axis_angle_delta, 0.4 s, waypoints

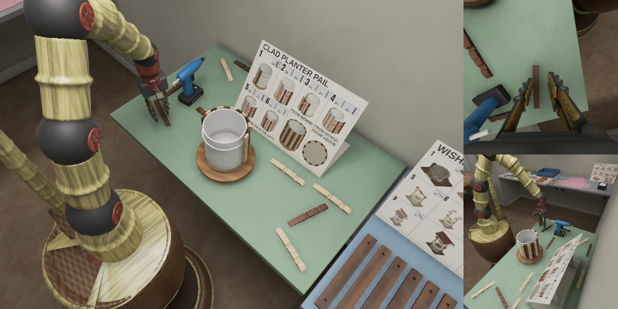R 425 281 63, 1 3 -100, -96 29 0, 34. Base. Camera 23 -472 1001, 40 38 -83, 69 -72 0

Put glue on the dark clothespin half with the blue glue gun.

position: 2.8 5.2 3.9; rotation: -0.93 0.17 0.33 35.6; gripper: 8.0
base: 0.0 0.0 0.0
